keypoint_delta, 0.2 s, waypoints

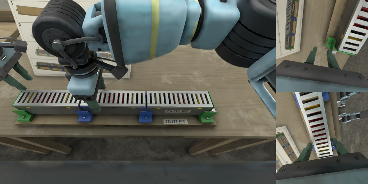R -118 318 197, 0 100 0, -2 0 -100, 68. L -395 336 267, 0 100 0, 0 0 -100, 34. Base. Head 0 56. Camera 416, 0 83 56, 100 0 0

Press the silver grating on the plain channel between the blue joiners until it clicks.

R505496500500500500500500500 L500500500500500500500500500 E499500
